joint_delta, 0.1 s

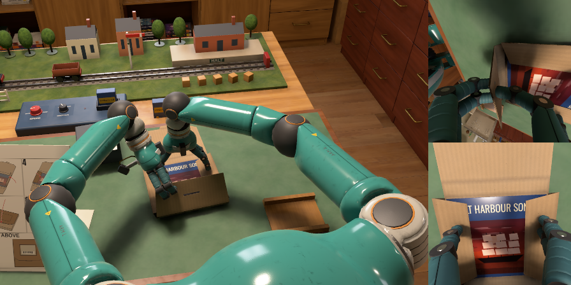R joints 105 24 -71 51 -101 86 -37, 638 -25 31, 9 -3 -100, -7 -100 2, 126, tips 0 -74 146, 12 74 147, -12 74 147. L joints 96 37 -59 64 -71 96 40, 522 36 73, -42 -34 -84, 91 -20 -37, 0, tips 0 1 127, 12 -15 131, -12 -12 129. Torso joints 412. Base. Camera -270 212 920, 72 -26 -65, -35 -94 0

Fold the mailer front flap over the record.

R497499498500499498498500t500502501i500500500m500498501 L521458493401510541446500t500485487i500518489m500510494
